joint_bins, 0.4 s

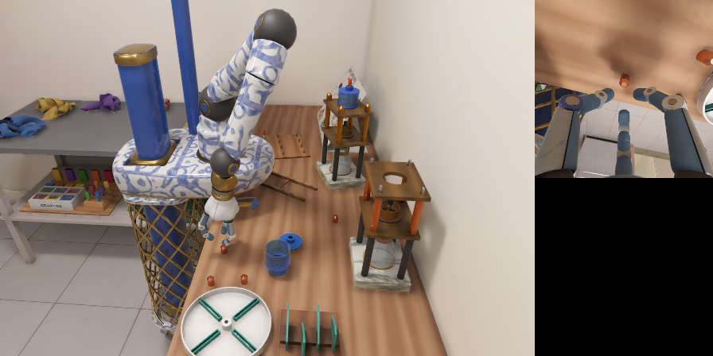R joints 36 42 -44 142 65 23 -30, 92 -260 68, -14 4 -99, -28 -96 0, 32, tips 0 -24 147, 21 12 147, -21 12 146. Torso joints 586. Base. Camera 287 -1049 762, -6 85 -53, 100 7 -1

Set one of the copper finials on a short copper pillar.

155 141 167 124 170 106 96 59 128 128 128 128 128 128 128 128 128 128 128 128 128
